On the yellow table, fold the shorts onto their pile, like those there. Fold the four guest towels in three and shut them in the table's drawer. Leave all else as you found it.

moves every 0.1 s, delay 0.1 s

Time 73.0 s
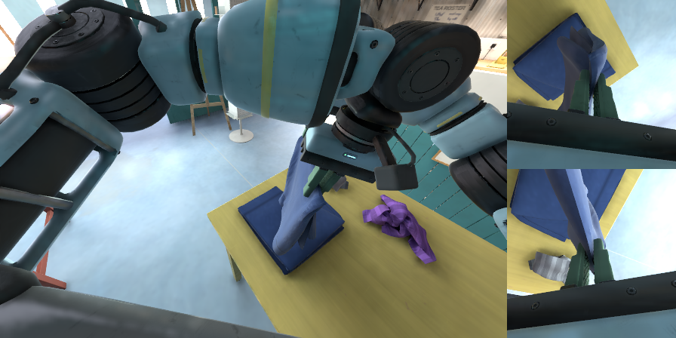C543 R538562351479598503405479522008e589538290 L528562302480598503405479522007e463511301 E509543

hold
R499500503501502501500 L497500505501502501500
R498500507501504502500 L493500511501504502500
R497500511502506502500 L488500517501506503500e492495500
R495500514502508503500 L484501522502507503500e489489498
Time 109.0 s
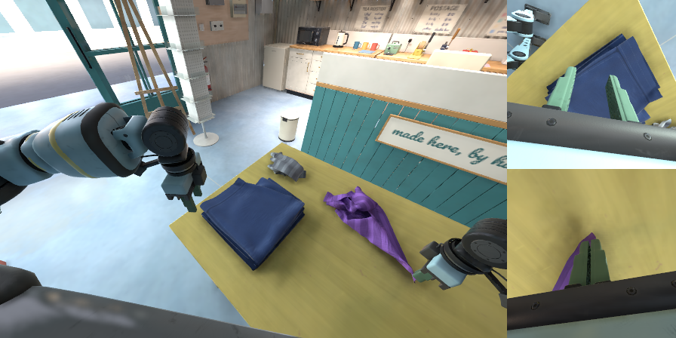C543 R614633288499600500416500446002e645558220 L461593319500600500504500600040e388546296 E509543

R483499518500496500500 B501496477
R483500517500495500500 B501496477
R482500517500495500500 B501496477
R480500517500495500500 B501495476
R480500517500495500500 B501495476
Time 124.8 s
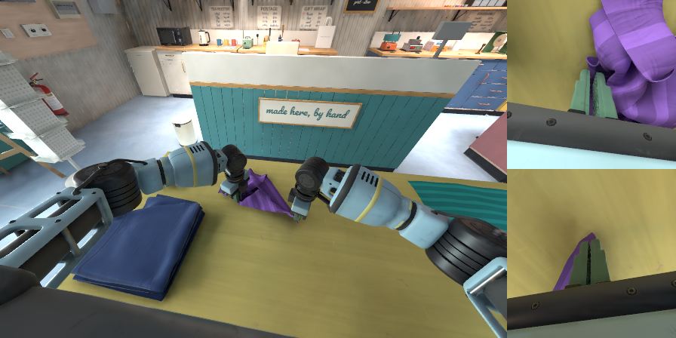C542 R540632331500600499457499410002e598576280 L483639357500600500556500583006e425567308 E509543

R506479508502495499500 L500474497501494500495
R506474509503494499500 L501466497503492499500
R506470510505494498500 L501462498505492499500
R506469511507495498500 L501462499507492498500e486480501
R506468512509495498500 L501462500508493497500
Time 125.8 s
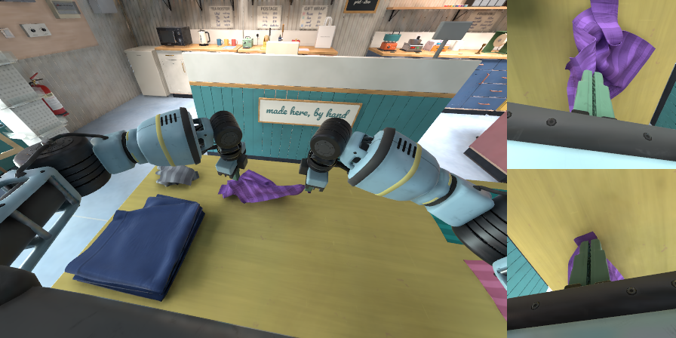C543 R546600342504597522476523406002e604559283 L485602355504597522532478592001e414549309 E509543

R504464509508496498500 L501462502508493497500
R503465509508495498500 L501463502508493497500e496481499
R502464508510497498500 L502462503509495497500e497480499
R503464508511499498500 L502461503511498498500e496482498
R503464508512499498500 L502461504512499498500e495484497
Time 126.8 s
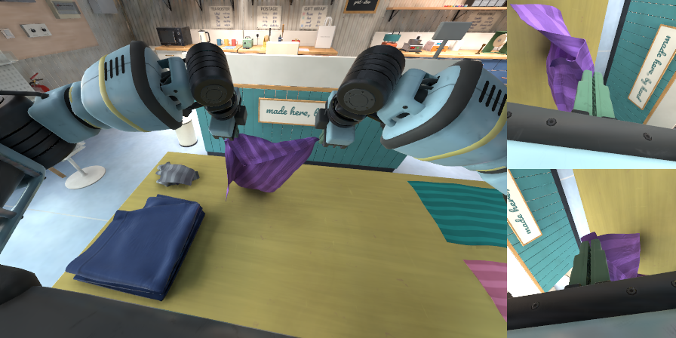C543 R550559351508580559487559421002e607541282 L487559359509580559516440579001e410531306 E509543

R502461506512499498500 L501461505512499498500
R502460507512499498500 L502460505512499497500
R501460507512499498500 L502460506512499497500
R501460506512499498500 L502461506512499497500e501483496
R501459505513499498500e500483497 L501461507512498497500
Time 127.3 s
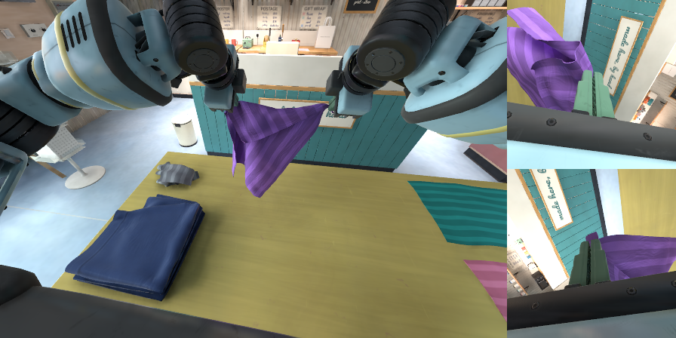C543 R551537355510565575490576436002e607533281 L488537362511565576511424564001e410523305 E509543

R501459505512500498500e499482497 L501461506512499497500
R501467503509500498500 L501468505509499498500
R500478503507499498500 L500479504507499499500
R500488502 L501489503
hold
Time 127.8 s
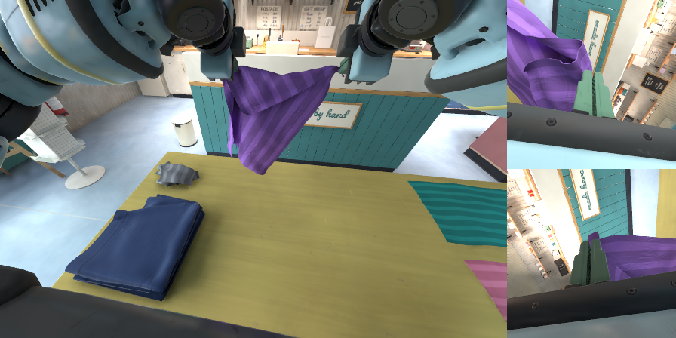C543 R551520357511550586494586450002e607526280 L488521365511550586507413550001e411518303 E509543

hold
hold
hold
hold
R499501500
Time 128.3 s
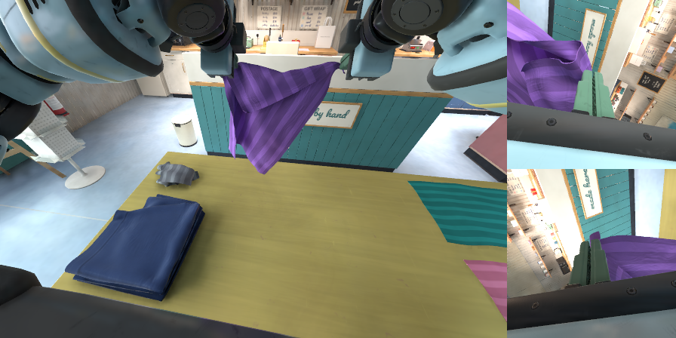C543 R551519357511550586494587450002e607526280 L488520365511550586507413549001e411518303 E509543

hold
hold
hold
hold
hold
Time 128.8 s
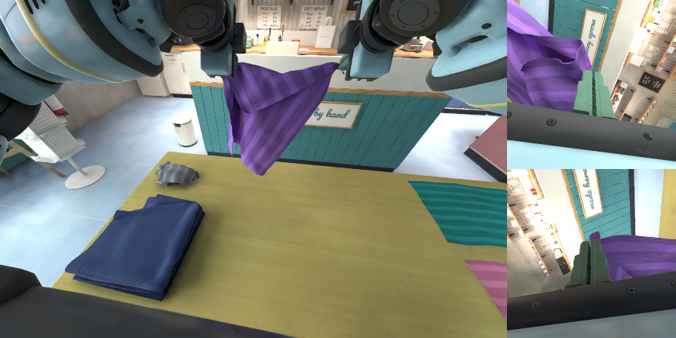C543 R551520357511550586494586450002e607527280 L488520365511550586507413549001e411518303 E509543

hold
hold
hold
hold
hold
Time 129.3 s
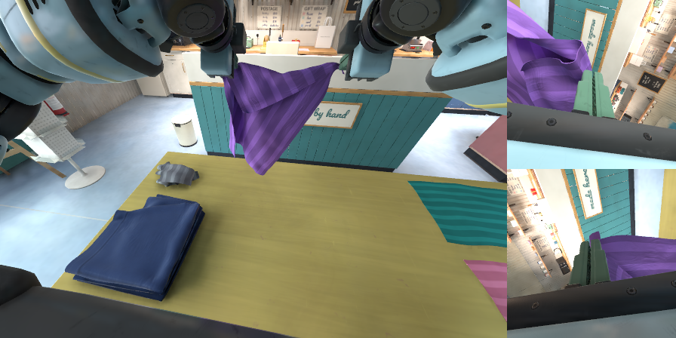C543 R551520357511550586494586450002e607527280 L488520365511550586507413550001e411518303 E509543

hold
hold
hold
hold
hold
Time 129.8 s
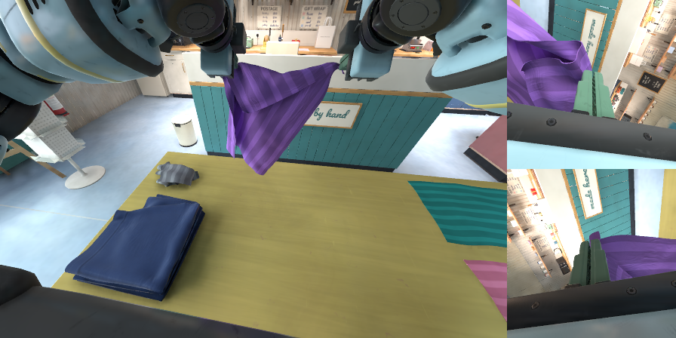C543 R551520357511550586494586450002e607527280 L488520365511550586507413550001e411518303 E509543

hold
hold
hold
hold
hold
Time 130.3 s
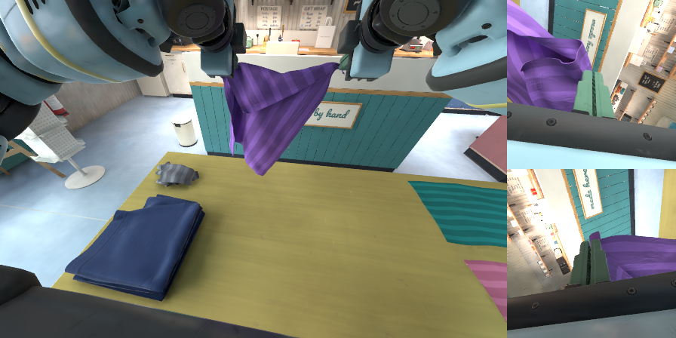C543 R551520357511550586494586450002e607527280 L488520365511550586507413550001e411518303 E509543

hold
hold
hold
hold
hold
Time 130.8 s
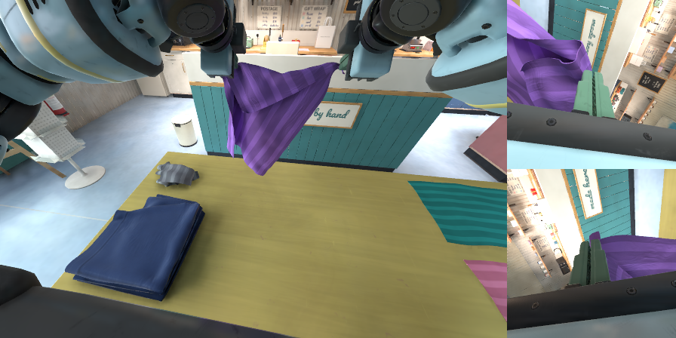C543 R551520357511550586494586450002e607527280 L488520365511550586507413550001e411518303 E509543

hold
hold
B500497500
B500494500
B500490500
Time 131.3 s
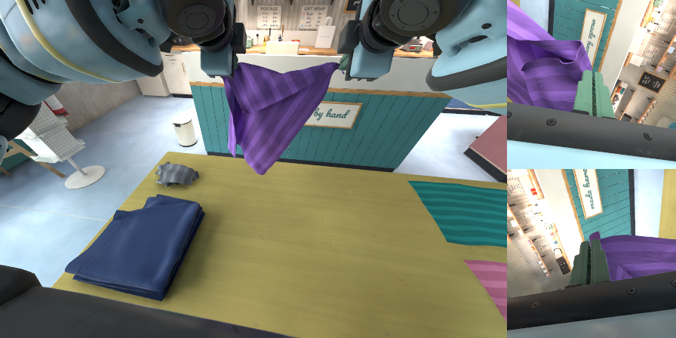C543 R551520357511550586494586450002e607526280 L488520365511550586507413550001e412518303 E509543

R502500500 B500486500
B500483501
B499480501
B499477501
B500474500
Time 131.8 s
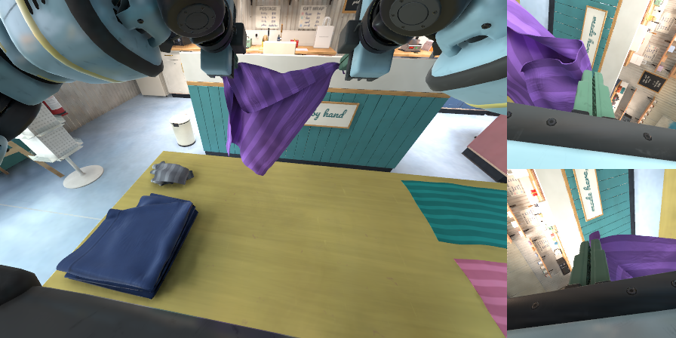C543 R551520357511550586494586450002e608526280 L488520365511550586507413550001e413518303 E509543

B500472500
B499469501
B499467501
B500466501
B500464501
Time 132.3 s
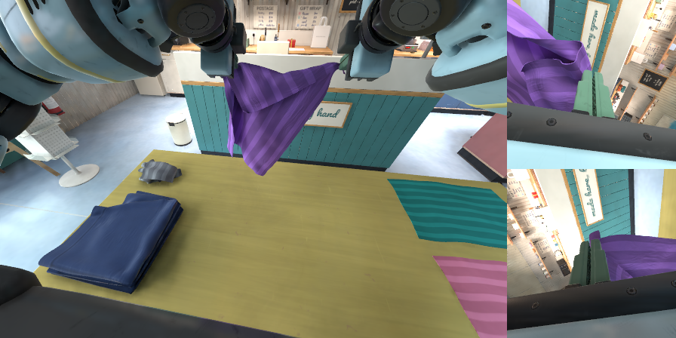C542 R551520357511550586494586450002e609527280 L488520365511550586507413549001e413518303 E509543

B499463501
B499463501
B500462501
B500461501
B499462501
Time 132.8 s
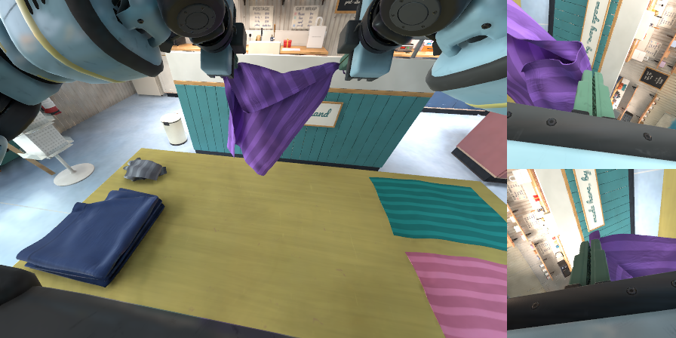C542 R551519357511550586494587450002e609527280 L488520365511550586507413549001e413518303 E509543

L500500500 B499463501
B499464501
B500466501
B500467500
B500469500
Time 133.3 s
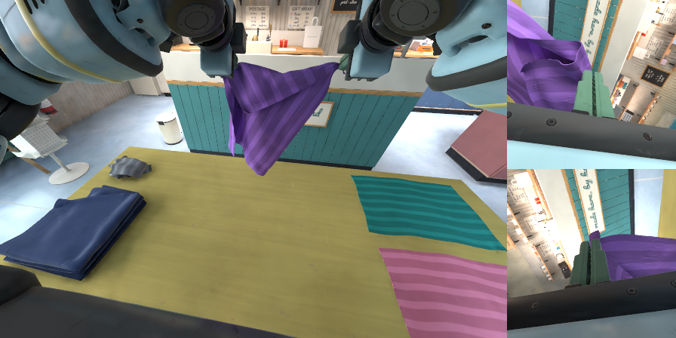C542 R551520357511550586494587450002e608527280 L488520365511550586507413549001e413518303 E509543

B499472501
B499474501
B500476501
B500479500
B500483500
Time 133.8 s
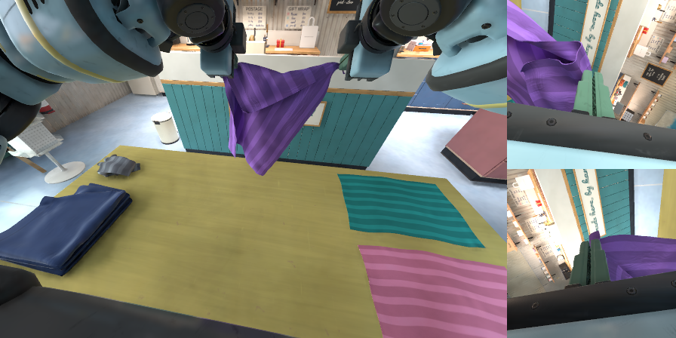C542 R551519357511550586494587450002e608527280 L488520365511550586507413549001e412518303 E509543

B500486500
B500490501
B500493501
hold
hold
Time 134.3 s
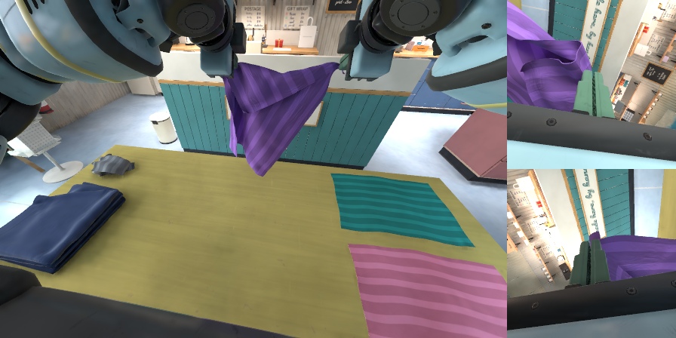C542 R551520357511550586494586450002e606527280 L488520365511550586507413549001e411518303 E509543

hold
hold
hold
hold
hold
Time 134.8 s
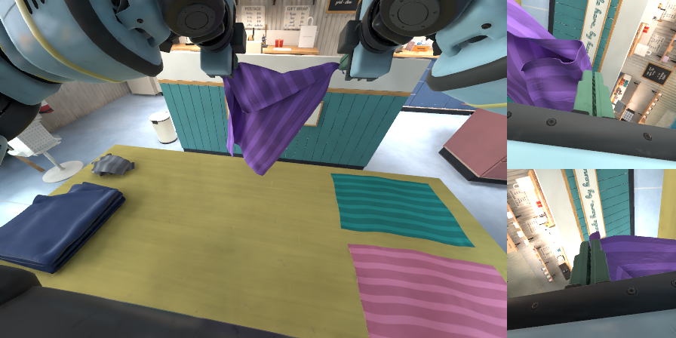C543 R551520357511550586494586450002e606527280 L488520365511550586507413549001e411518303 E509543

hold
hold
hold
hold
hold
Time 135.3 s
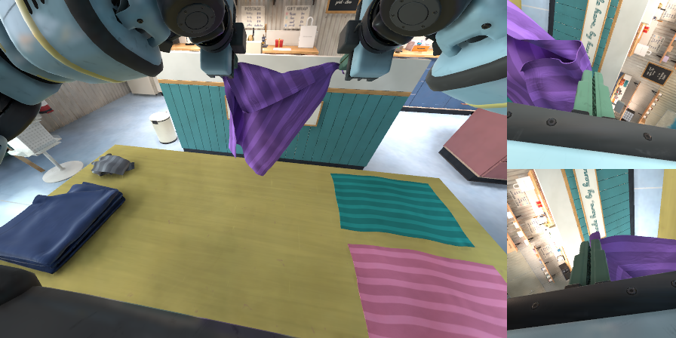C543 R551520357511550586494586450002e607527280 L488520365511550586507413550001e411518303 E509543

hold
hold
hold
hold
hold
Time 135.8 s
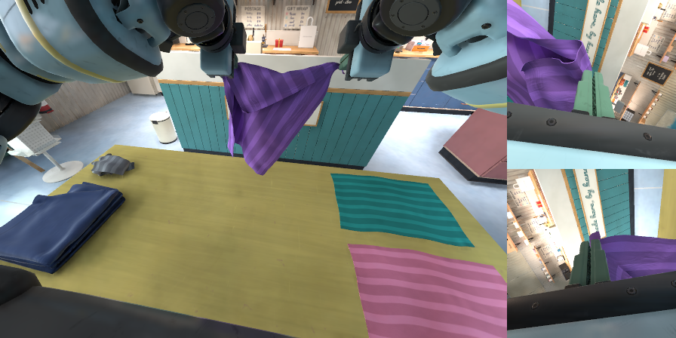C543 R551520357511550586494586450002e607527280 L488520365511550586507413550001e411518303 E509543

hold
hold
hold
hold
hold
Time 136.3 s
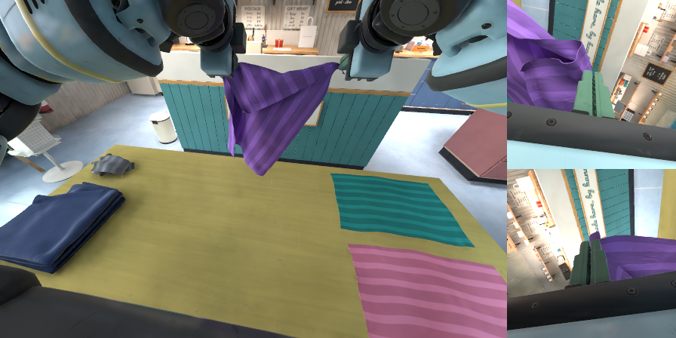C543 R551520357511550586494586450002e607527280 L488520365511550586507413550001e411518303 E509543

hold
hold
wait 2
R500506498498500500500 L500507498498500499500
R501513496496499499500 L500515497496499499500
R501521493495499498500 L500523495495499499500
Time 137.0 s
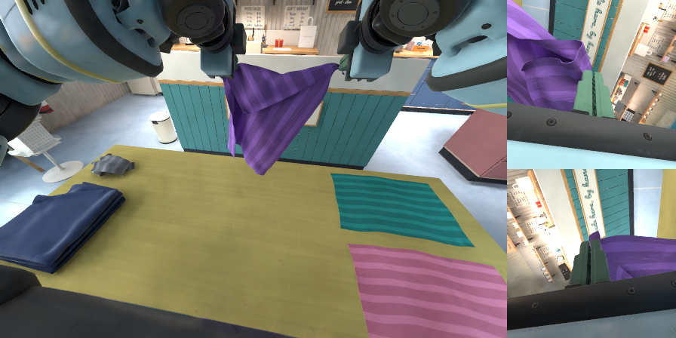C543 R551522356511553584495585448002e607527280 L488523364511552584506415552001e411519304 E509543

R501527490493499498500 L501529493493499498500
R501529489492499498500 L500532491492498497500
R502528488492499498500 L500531490491498498500
R501527487492499499500 L500529489491499499500
R500526485492499500500 L500527488492499499500e498508501
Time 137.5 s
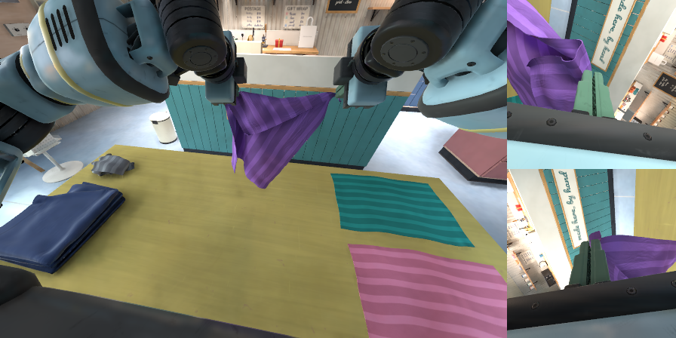C543 R552536351511562577499578437002e610533279 L488538360511563577502422563001e410526305 E509543

R500525483492499500500 L500527486493499500500e497505500
R500524481492499500500 L499526484493499501500e498507501
R499525479492500501500 L498525482492499501500e498508501
R498522477493500501500 L497523481492499500500
R497522474493499501500 L497523478492499500500
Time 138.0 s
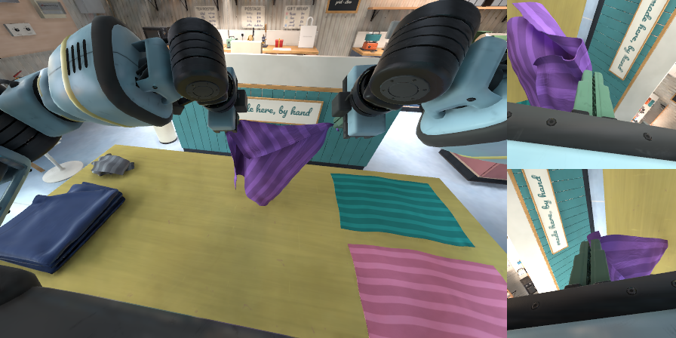C543 R551550340510573568499568427002e613538278 L488552351510573568501432573001e408530306 E509543

R497523473492499501500e506505496 L497524477492499501500
R497522472492500501500e507496494 L497523475493500501500
R497521472492500501500e507495494 L497522475493500501500
R496521471492499501500e506496494 L496521474492499501500
R496522470492499500500e505495495 L496522474492499501500
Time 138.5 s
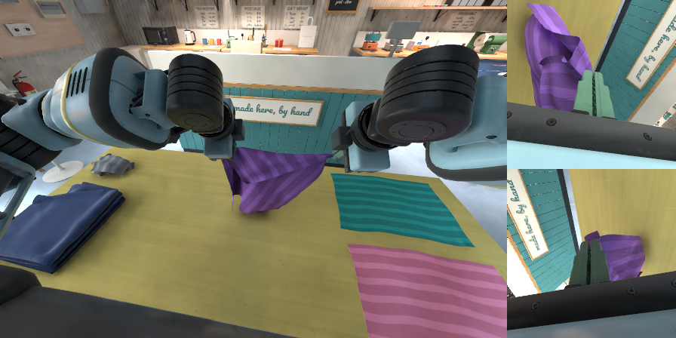C542 R549562325508582557498557418002e617538275 L486565338508582557500443582001e406535306 E509543

R496520470492500501500e504497496 L496521474492499501500
R495522470492500501500e504505498 L495522473492499501500
R495522471492499501500 L496521474493499501500
R496521471492499501500 L496521475492499501500
R496521473492500501500 L496521476492499500500
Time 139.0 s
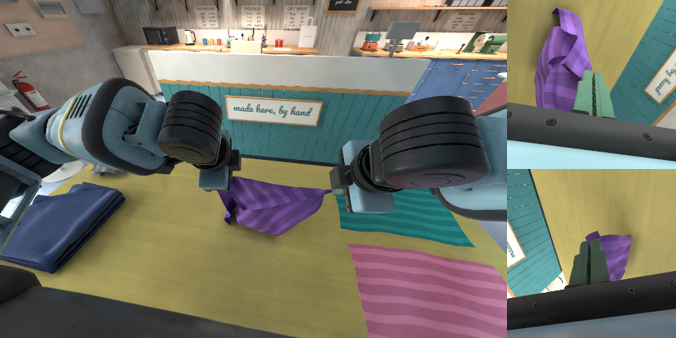C543 R547574309506589545499545411002e618540273 L484577323506589545500455589001e406540306 E509543

R496522474493500501500 L496521477492499500500
R495523476493499500500 L497522478492499501500
R496522478492499500500 L497521480493499501500
R497522480492500501500 L497521482493500501500
R497524482492500501500 L497523484492500501500
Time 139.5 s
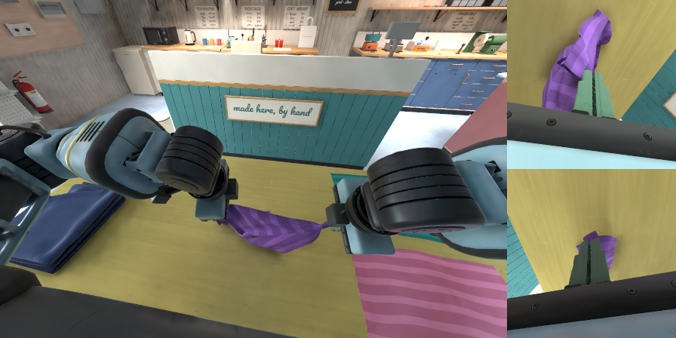C543 R545586295505595532499532405002e618547274 L483589311504595532498468595001e405547306 E509543

R498524485492499501500 L498523487492499501500
R498524489493499501500 L499523490492499500500e498510498
R499525492493500501500 L499524492492499500500
R499527495492500501500 L499524495493499501500
R499529497492500501500 L500526499493498501500
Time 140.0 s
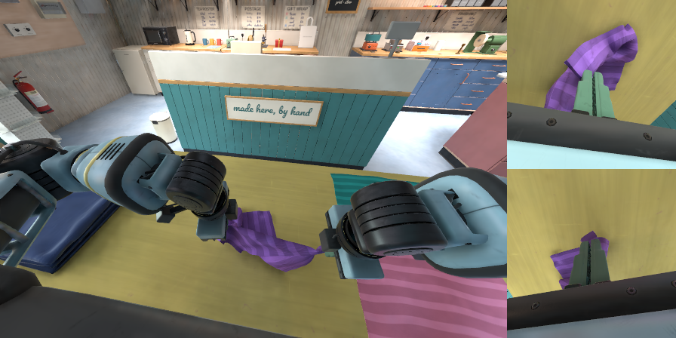C543 R544600289503598518499518402002e618556273 L482602305503598518497482598001e404554305 E509543

R499530498493500501500 L501526502493497501500
R500528499495500502500e502512495 L501525504494498500500
R501526501496500501500 L501524506496498500500
R501523502497500501500 L501523510497498500500
R500523505498500501500 L502523513498499500500
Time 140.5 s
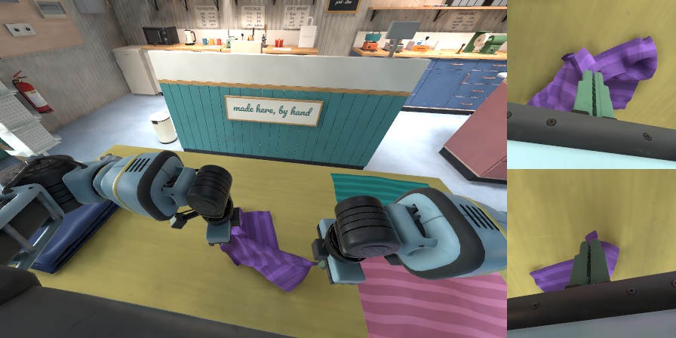C543 R544615288501600507499507400002e619563270 L482616307501600507493493600001e405562304 E509543

R501522507498500500500 L503522516498499500500
R502521509498500500500 L504521519498499500500
R503520511498500500500e499512496 L504520523498499500500
R503518512498500501500e498512497 L504519525498498501500
R503516514498500501500 L505519528498498500500
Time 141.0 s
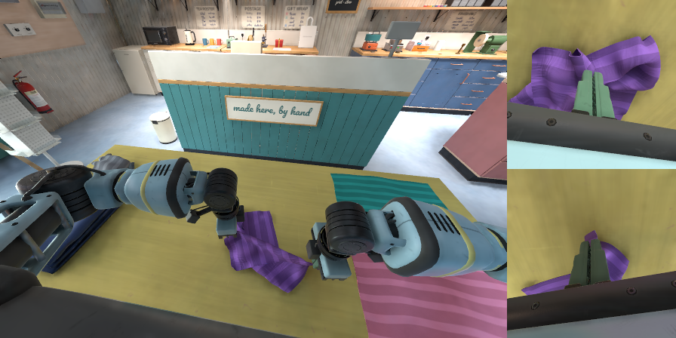C543 R545627293501600503499503400002e618570269 L483628318501600503491497600001e409567304 E509543

R504515515498500500500 L505518529498499500500
R504511513 L504513526499499500500e513501504
R503507509499500500500 L503509519
L502504510
R500500501
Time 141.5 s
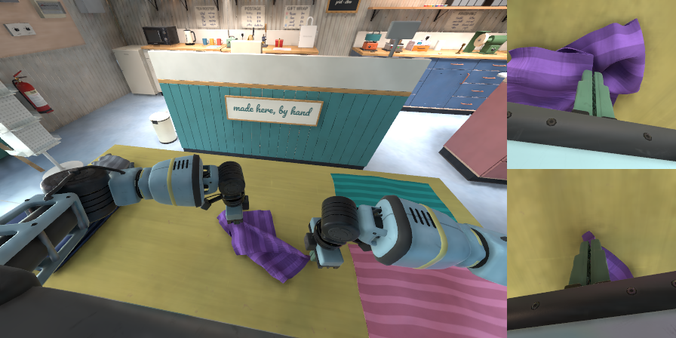C543 R546633299500600500499500400002e617571269 L486635331500600500489500599001e414568305 E509543

R500500500
hold
hold
L499499501499500500530
hold
L500498501500499501500
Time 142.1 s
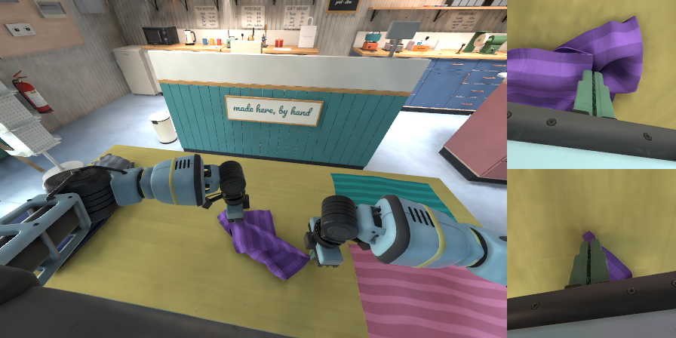C543 R546633299500600500499500400002e617571269 L485635331500600500489500599008e414568305 E509543

hold
hold
hold
hold
L500492497
L501485494
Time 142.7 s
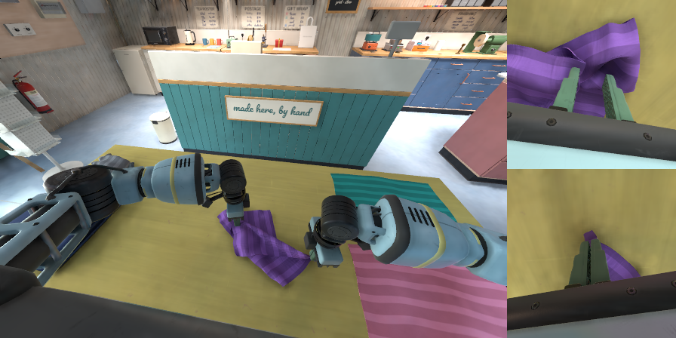C543 R547633299500600500499500400002e617571269 L485635331499600500488500599031e414567305 E509543

L501481491500499499500
L501483487
L503489484500499500500
L504497480500498500500
L504502477
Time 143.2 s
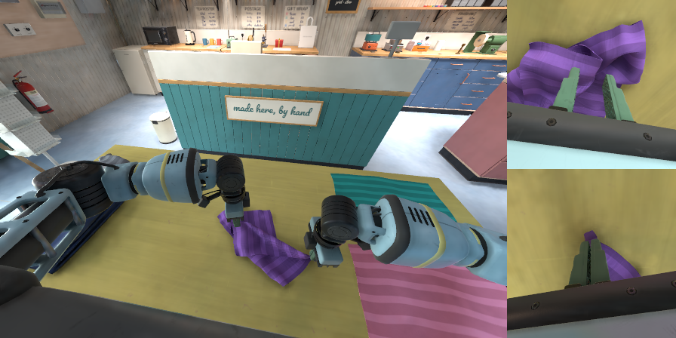C543 R547633299500600500499500400002e617571269 L487627324500600500487500599031e412566305 E509543

L504505474500499500500
L505508472500499500500
L506510470500499500500e504506499
L505510474
L504509481500499500500
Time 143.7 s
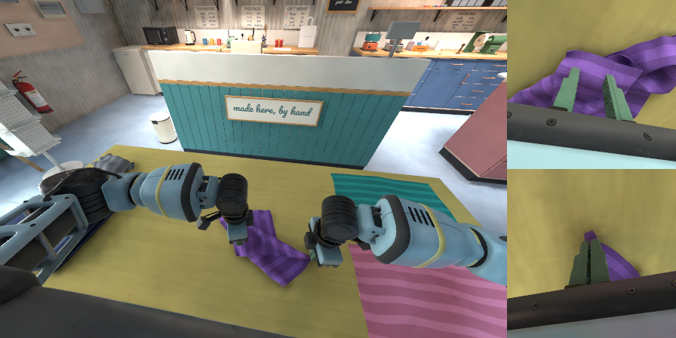C543 R547633299500600500499500400002e617571269 L490631309500600500484500599031e413569305 E509543

L502506489
hold
hold
hold
L499504500
L498509500499500500500
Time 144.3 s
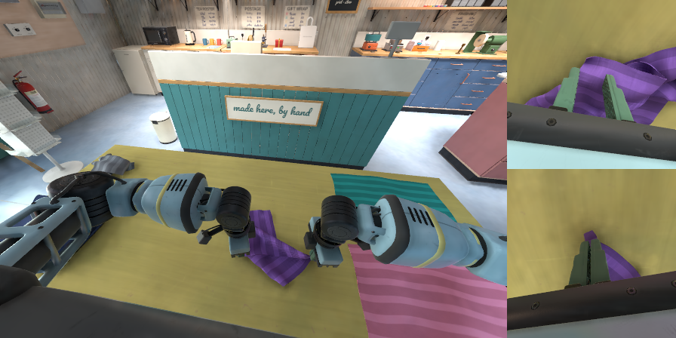C543 R547633299500600500499500400002e617571269 L490633305500600500484500599031e414571304 E509543

L498511499
L499510499
L499511499
L499510500
L499506500
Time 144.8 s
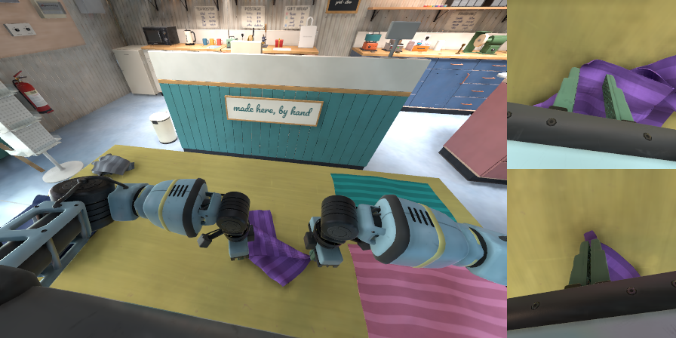C543 R547633299500600500499500400002e617571269 L489639305500600499484501599031e413574303 E509543

hold
hold
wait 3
L500501500
L500502500500500500490
L500502500500500500490
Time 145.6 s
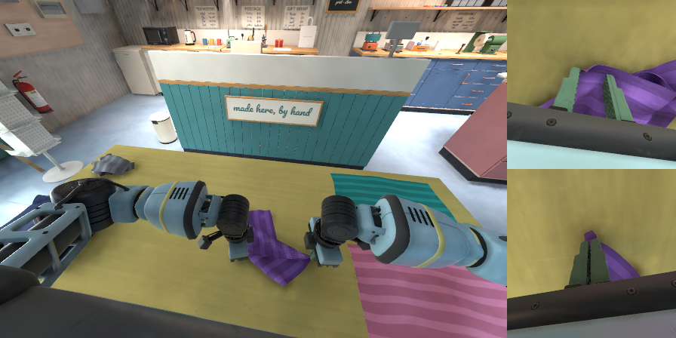C543 R547633299500600500499500400002e617571269 L489640305500600500484500599023e413574303 E509543

L500502500
hold
L500502499499500500492
hold
hold
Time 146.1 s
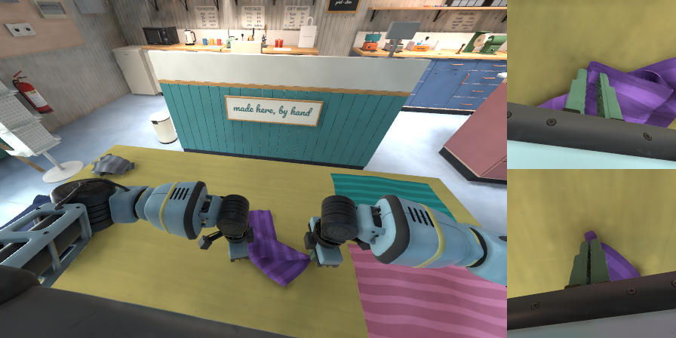C543 R547633299500600500499500400002e617571269 L489640305500600499484501599014e413574303 E509543

L500503500
L500503500500500500493
L500502499
L499502499500500500495
hold
hold
